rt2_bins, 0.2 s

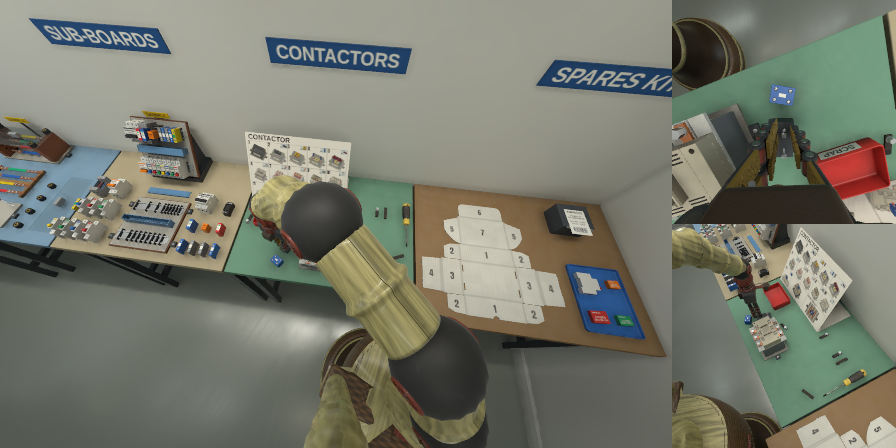R 284 575 66, 0 0 -100, 0 100 0, 20. Camera 33 228 933, 43 20 -88, 43 -90 0

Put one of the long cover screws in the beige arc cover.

0 128 128 126 127 128 128 242
